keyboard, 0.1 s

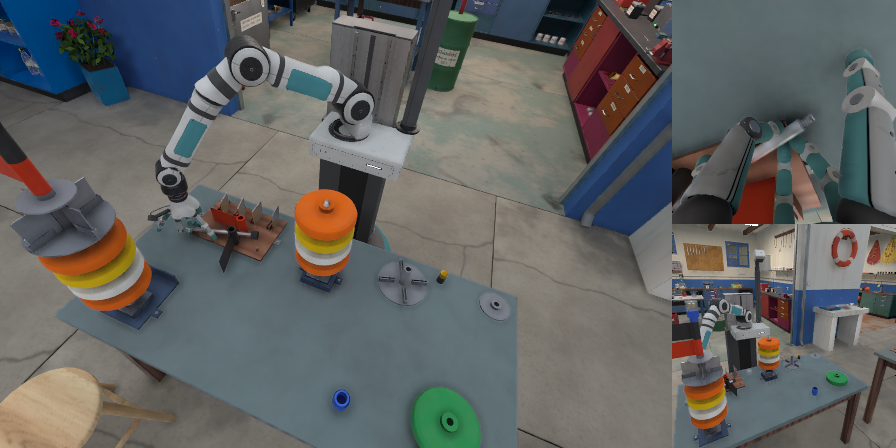R -456 889 752, 0 100 0, 12 0 99, 14, tips 0 -15 147, 99 -32 140, 8 12 147, -9 13 146, -100 -32 140. Base. Camera 913, 6 74 67, 100 -8 0

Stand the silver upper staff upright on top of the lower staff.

> r5 x14 index -5 2 3 middle 1 -1 0 little 5 1 3
